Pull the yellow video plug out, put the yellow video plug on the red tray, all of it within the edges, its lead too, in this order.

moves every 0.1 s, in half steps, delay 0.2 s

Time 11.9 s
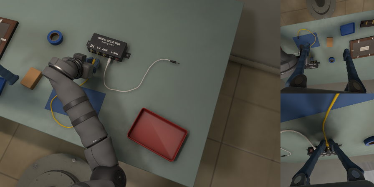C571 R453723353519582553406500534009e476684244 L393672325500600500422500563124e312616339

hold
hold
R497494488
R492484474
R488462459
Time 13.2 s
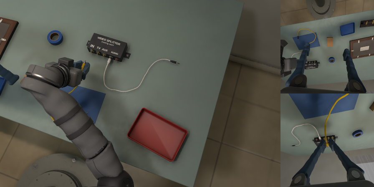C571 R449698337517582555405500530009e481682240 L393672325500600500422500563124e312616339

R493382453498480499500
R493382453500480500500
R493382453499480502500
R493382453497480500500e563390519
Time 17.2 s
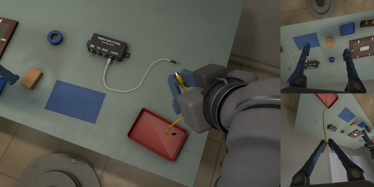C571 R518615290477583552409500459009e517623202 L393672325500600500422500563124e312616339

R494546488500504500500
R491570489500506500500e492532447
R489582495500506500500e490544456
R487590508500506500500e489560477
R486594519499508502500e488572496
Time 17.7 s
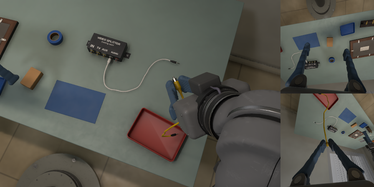C571 R517621289478582552408500461009e517625197 L393672325500600500422500563124e312616339

R487596535499510502500e487578518
R489596549498512499500e485580531
R495594558498512499500e482578541
R502594561498512499500e479578546
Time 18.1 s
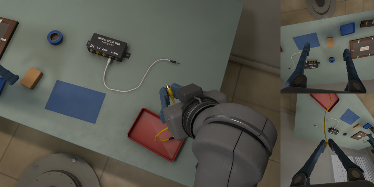C571 R515636291480582553406500465009e515637195 L393672325500600500422500563124e312616339

R518594557500514500500
R530596547500514500500
R542594531501514498500e467574525
R548594515501510498500e464574516
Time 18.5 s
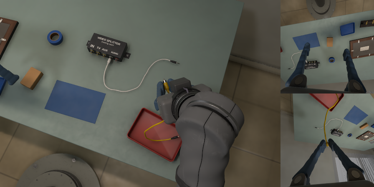C571 R515652301484583554404499472009e511650202 L393672325500600500422500563124e312616339

R548594495501508498500e462570502
R544596477e462566487
R535596459498500499500e461562472
R526596444498494499500e458560462
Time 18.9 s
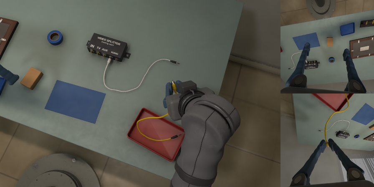C571 R522668305487582555402499478009e506662205 L393672325500600500422500563124e312616339

R513596435498490499500e455558457
R501596431498486499500e451556455
R488596435498482499500e449554458
R479594440498480499500e449550465
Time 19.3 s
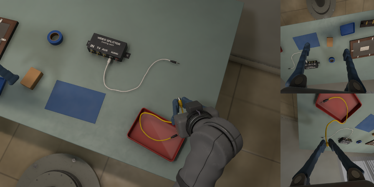C571 R527684297486582555403500476009e499672200 L393672325500600500422500563124e312616339

R473594453494478498500e454544474
R468594462490478497500e462534485
R467592474485476494500e474524496
R467588484480476490500e482516504
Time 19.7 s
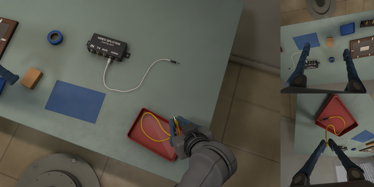C571 R525700287481583553406500465009e490681193 L393672325500600500422500563124e312616339

R470578493477478488500e492510514
R474568501475478487500
R477556508478480486500
R480544510483480490500
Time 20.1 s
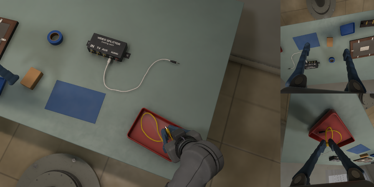C571 R519715283478588541412500453009e486685194 L393672325500600500422500563124e312616339

R487528508
R494514505495494496500
hold
R499500502
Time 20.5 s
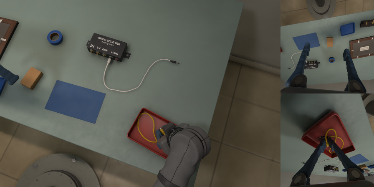C571 R516723285480594529418500443009e487685197 L393672325500600500422500563124e312616339

hold
hold
hold
hold
hold
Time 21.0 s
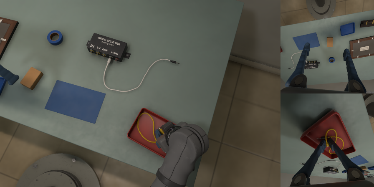C571 R516723285481594528418500443009e487685198 L393672325500600500422500563124e312616339

R500500500500500500512
hold
hold
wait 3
R500498500
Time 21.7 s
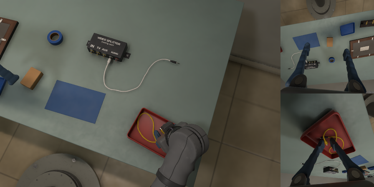C571 R516723285481594528418500443022e487685198 L393672325500600500422500563124e312616339

R500484500
R500466500500500500505
R502444497e530470492
R505426494500500500533e538458488
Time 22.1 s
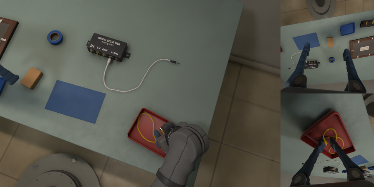C571 R515723285481594528418500443022e487685198 L393672325500600500422500563124e312616339

R509406487e551442480
R514388481500500500540e562424473
R519380474499500502540e564412470
R518382471499498502530e560408469
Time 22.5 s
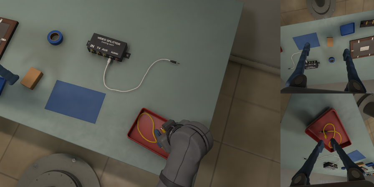C571 R516712284481594528418501443035e493679195 L393672325500600500422500563124e312616339

R515404476e545422476
R510430483
R507460490
hold
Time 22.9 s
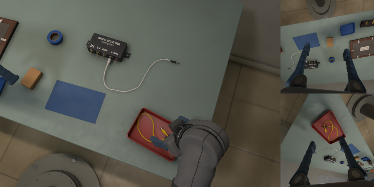C571 R519692280481594528418500443090e503664191 L393672325500600500422500563124e312616339

hold
hold
hold
hold
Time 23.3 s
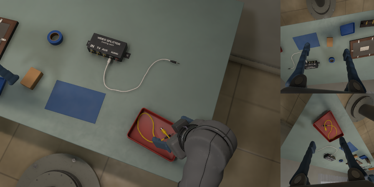C571 R520687279480594528418500442090e505660189 L393672325500600500422500563124e312616339

hold
hold
hold
hold
